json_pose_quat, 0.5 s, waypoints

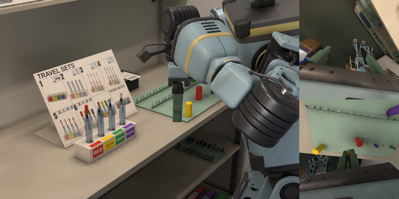R 176 -551 144, -1 0 -100, -24 -97 0, 11. L 279 324 382, 0 0 -100, 0 -100 0, 110. Base. Camera 298 1267 807, 5 -92 -40, -100 -5 1
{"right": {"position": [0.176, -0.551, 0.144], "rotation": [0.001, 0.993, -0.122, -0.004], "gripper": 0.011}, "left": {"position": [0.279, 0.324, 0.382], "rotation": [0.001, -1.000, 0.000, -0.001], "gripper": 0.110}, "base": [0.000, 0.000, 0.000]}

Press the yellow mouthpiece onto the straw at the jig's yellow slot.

{"right": {"position": [0.292, -0.407, 0.189], "rotation": [-0.001, 0.993, -0.121, -0.006], "gripper": 0.000}, "left": {"position": [0.280, 0.324, 0.381], "rotation": [0.001, -1.000, 0.000, 0.000]}}
